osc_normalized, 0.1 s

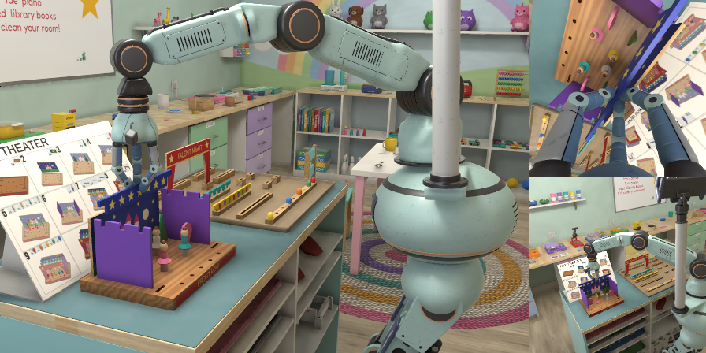R 500 458 178, -1 -1 -100, 100 1 -1, 1, tips 0 -11 146, 6 5 145, -4 5 145. Base. Camera -120 1361 476, 35 -90 -25, -93 -36 2

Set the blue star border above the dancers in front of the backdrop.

[0.002, 0.000, -0.004, 0.003, -0.003, 0.000, 0.76, 0.000, 0.000, 0.000, 0.000, 0.000, 0.000, 0.000, 0.000, 0.000, 0.000, 0.000, 0.000]
